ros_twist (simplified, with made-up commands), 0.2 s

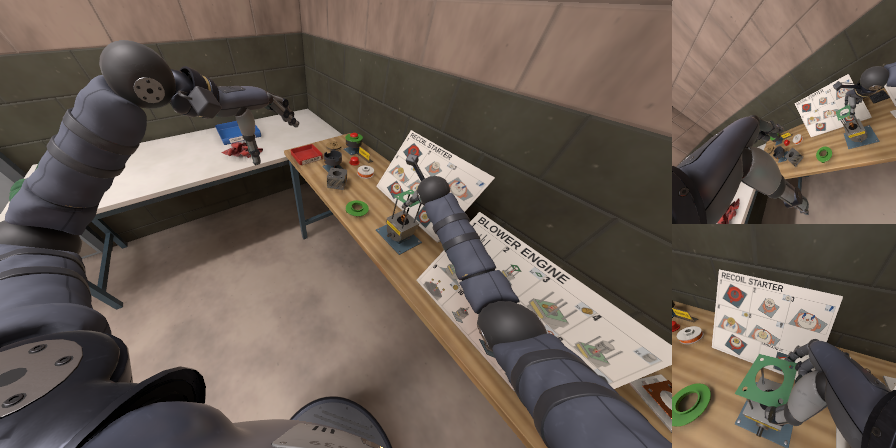R 757 -76 1061, 35 37 -86, 73 -69 0, 49, tips 15 5 124, 15 94 126, 6 45 63, -10 43 56, -22 42 51. L 529 270 1337, 34 -16 -93, -84 39 -37, 96, tips 15 12 123, 21 -106 124, 4 -106 125, -13 -107 122, -28 -104 102. Base. Camera 127 22 1557, 66 19 -72, 27 -96 0

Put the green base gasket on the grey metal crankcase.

right_twist: {linear: {x: 0.002, y: 0.003, z: -0.015}, angular: {x: 0.12, y: -0.10, z: 0.00}}
right_gripper: {position: 0.034}
right_thumb: {thumb_x: 0.000, thumb_y: 0.000, thumb_z: 0.000}
right_index: {index_x: 0.000, index_y: 0.000, index_z: 0.000}
right_middle: {middle_x: 0.000, middle_y: 0.000, middle_z: 0.000}
right_ring: {ring_x: 0.000, ring_y: 0.000, ring_z: 0.000}
right_little: {little_x: 0.000, little_y: 0.000, little_z: 0.000}
left_twist: {linear: {x: 0.000, y: 0.000, z: 0.000}, angular: {x: 0.00, y: 0.00, z: 0.00}}
left_gripper: {position: 0.096}
left_thumb: {thumb_x: 0.000, thumb_y: 0.000, thumb_z: 0.000}
left_index: {index_x: 0.000, index_y: 0.000, index_z: 0.000}
left_middle: {middle_x: 0.000, middle_y: 0.000, middle_z: 0.000}
left_ring: {ring_x: 0.000, ring_y: 0.000, ring_z: 0.000}
left_little: {little_x: 0.000, little_y: 0.000, little_z: 0.000}
cmd_vel: {linear: {x: 0.000, y: 0.000}, angular: {z: 0.00}}
